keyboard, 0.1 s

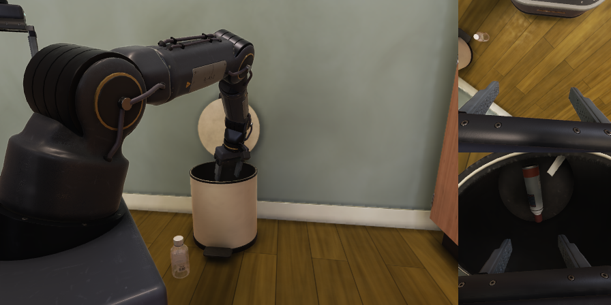R -14 345 967, -18 94 29, -86 0 -52, 72. L -484 -33 631, 0 100 0, -87 0 -49, 110. Camera 588, -1 26 97, 100 2 0

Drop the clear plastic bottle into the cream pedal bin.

R> a4 r17 s9 e1
